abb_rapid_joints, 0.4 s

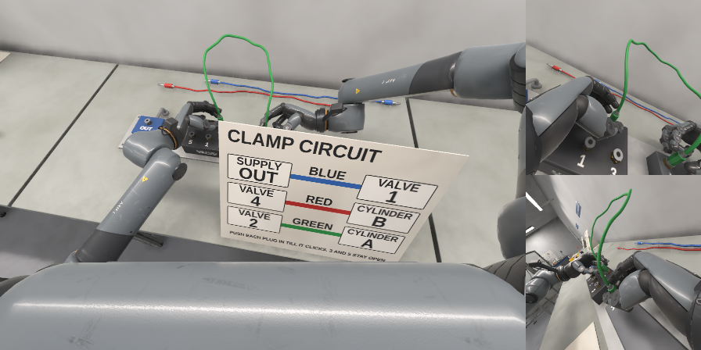R joints 86 52 -118 82 -138 -47 -60, 508 -12 84, -47 82 -32, 86 51 3, 18, tips 20 31 123, 25 64 125, 6 66 124, -13 41 58. L joints -7 34 -21 122 24 -30 76, 552 131 88, 33 -83 -46, -94 -34 -5, 27, tips 16 -24 123, 25 -67 125, 6 -68 125, -13 -41 66. Torso joints 682. Base. Head 0 62. Camera 115 0 558, 47 0 -88, 0 -100 0
T_ROB_R: MoveAbsJ [85.8,51.7,-118.4,82.1,-138.4,-47.1,-59.8], vmax, fine, tool0;
T_ROB_R: g_MoveTo 17.6;
T_ROB_R: Set_thumb [19.9,30.8,123.4];
T_ROB_R: Set_index [25.0,63.9,125.0];
T_ROB_R: Set_middle [5.6,65.8,124.1];
T_ROB_R: Set_ring [-13.3,40.8,58.3];
T_ROB_L: MoveAbsJ [-7.1,33.8,-20.9,122.1,23.6,-30.0,76.1], vmax, fine, tool0;
T_ROB_L: g_MoveTo 26.7;
T_ROB_L: Set_thumb [15.5,-24.3,123.4];
T_ROB_L: Set_index [25.4,-67.4,124.7];
T_ROB_L: Set_middle [5.6,-67.7,124.9];
T_ROB_L: Set_ring [-13.1,-40.6,66.4];
Set_torso [681.8];
Set_base [0.0,0.0,0.0];
Set_head [0.0,61.9];

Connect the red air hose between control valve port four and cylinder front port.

T_ROB_R: MoveAbsJ [86.0,51.9,-118.7,81.6,-138.8,-47.7,-59.1], vmax, fine, tool0;
T_ROB_R: g_MoveTo 26.9;
T_ROB_R: Set_thumb [17.3,24.5,123.4];
T_ROB_R: Set_index [25.4,69.3,124.2];
T_ROB_R: Set_middle [5.6,69.3,124.2];
T_ROB_R: Set_ring [-13.3,40.5,65.6];
T_ROB_L: MoveAbsJ [-7.6,34.6,-20.4,122.6,24.3,-29.8,76.1], vmax, fine, tool0;
T_ROB_L: g_MoveTo 27.7;
T_ROB_L: Set_thumb [17.0,-24.0,123.5];
T_ROB_L: Set_index [25.4,-68.1,124.6];
T_ROB_L: Set_middle [5.6,-68.5,124.7];
T_ROB_L: Set_ring [-13.2,-40.4,67.0];
Set_base [-0.1,0.0,0.0];
